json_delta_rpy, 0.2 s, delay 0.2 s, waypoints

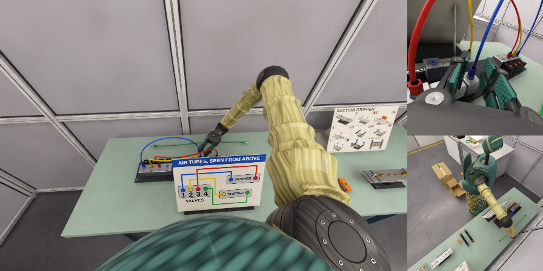R 620 -328 94, -39 90 -16, 92 40 0, 31. Base. Head -30 46. Camera 120 -42 834, 60 -35 -72, -50 -87 0

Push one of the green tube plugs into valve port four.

{"arm": {"position": {"x": 3.3, "y": -9.4, "z": 5.5}, "rotation": {"roll": -5.1, "pitch": -2.7, "yaw": 2.1}}}
